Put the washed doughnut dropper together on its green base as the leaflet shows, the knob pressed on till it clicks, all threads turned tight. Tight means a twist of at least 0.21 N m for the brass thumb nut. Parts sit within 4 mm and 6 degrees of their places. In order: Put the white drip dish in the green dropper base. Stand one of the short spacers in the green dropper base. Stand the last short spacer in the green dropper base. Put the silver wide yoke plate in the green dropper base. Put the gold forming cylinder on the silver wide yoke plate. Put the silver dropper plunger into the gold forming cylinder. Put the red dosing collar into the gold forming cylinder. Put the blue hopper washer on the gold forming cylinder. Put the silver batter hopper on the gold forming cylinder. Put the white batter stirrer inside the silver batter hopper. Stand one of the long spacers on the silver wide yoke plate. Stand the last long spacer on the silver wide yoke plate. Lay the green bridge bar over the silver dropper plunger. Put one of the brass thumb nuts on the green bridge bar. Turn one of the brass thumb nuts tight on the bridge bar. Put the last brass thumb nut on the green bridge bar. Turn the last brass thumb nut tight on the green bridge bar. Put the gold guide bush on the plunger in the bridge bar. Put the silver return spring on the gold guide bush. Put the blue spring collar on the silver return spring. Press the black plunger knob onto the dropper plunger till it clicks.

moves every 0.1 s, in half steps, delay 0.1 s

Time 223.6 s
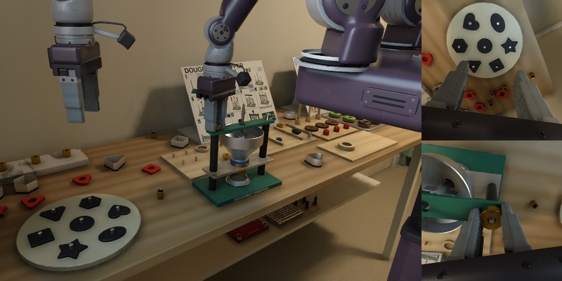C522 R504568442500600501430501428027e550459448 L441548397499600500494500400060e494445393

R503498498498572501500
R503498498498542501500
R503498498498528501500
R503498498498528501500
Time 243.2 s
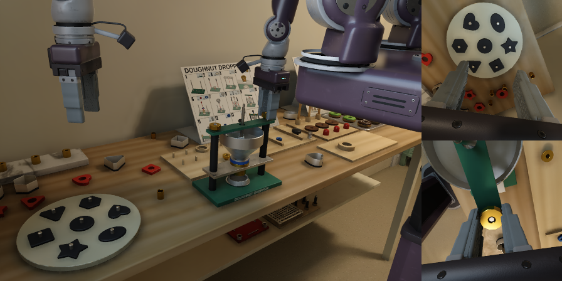C522 R541567466500600500460499592028e564445464 L441548397499600500494500400060e494445393

R504500500500524500500
R502498499
hold
hold
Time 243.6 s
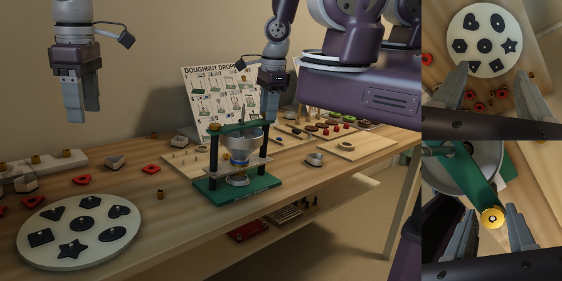C522 R542568466500600500479500598038e564445464 L441548397499600500494500400060e494445393

R503498501500492500500
R503498501500454500500
R503498501500412500500
R503498501500394500500
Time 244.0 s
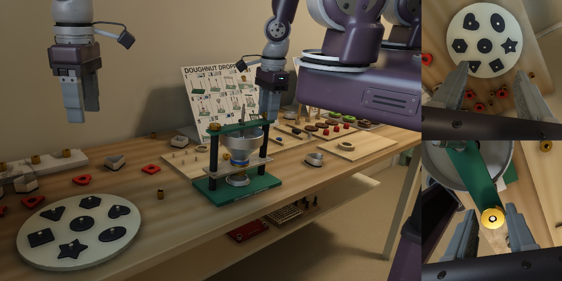C522 R542568466500600500456500590038e564445464 L441548397499600500494500400060e494445393

R502498499500392500500
R502500499500390500500
R503500501500390500500
R503498501500392500500
